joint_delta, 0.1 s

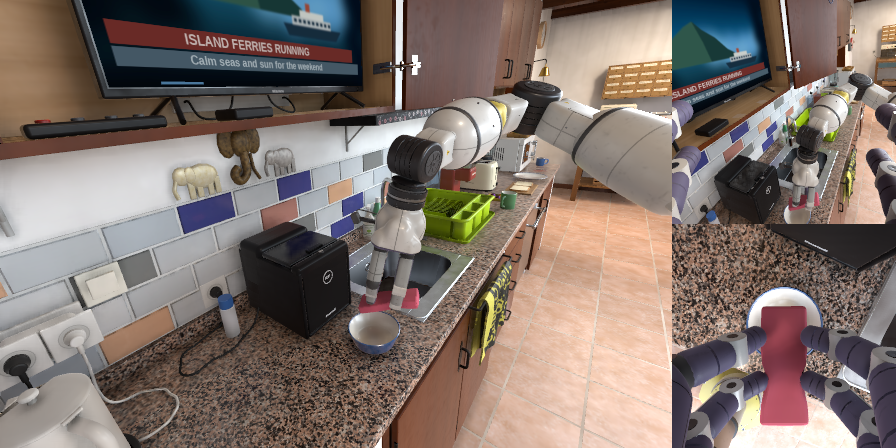R joints 118 37 -110 113 -79 74 -32, 649 -191 180, 18 4 -98, 25 -97 0, 38, tips 29 -32 235, 29 31 234, -29 31 234, -29 -32 234. L joints 78 30 -3 116 -83 83 -84, 525 185 767, 34 -94 -7, -93 -33 -14, 202, tips 29 117 235, 29 -117 234, -29 -117 234, -29 117 234. Torso joints 611. Camera 400 407 624, 50 -78 -37, -86 -51 -7

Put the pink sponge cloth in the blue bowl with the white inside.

R470477498447534520462501t500500500i500500500m500495499r500505499
